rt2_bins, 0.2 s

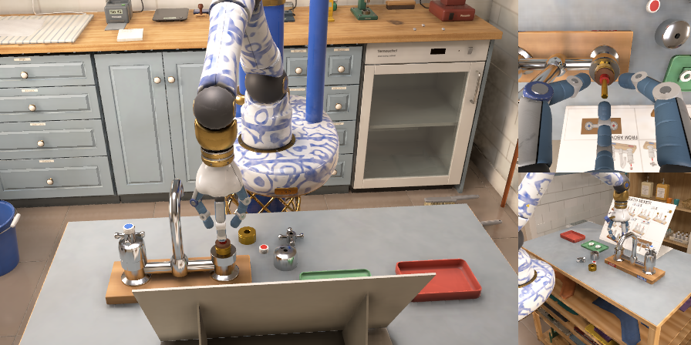R 541 -125 983, 0 0 -100, 50 86 0, 40, tips 0 -28 147, 24 14 147, -24 14 147. Base. Camera 1412 -102 1616, -86 5 -51, 6 100 -1

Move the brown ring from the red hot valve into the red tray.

0 128 128 109 128 128 128 200 128 132 128 124 125 128 132 126 128 128 128 128
